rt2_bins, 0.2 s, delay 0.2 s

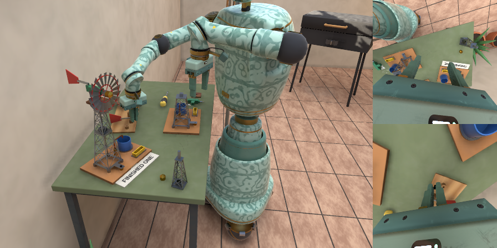R 598 -88 73, 2 -11 -99, 98 18 0, 8. L 437 214 301, 0 0 -100, 89 45 0, 67. Base. Camera 939 1034 729, -41 -75 -51, -88 48 0

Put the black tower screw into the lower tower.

0 104 155 135 128 128 149 255 128 129 128 128 128 128 99 128 128 128
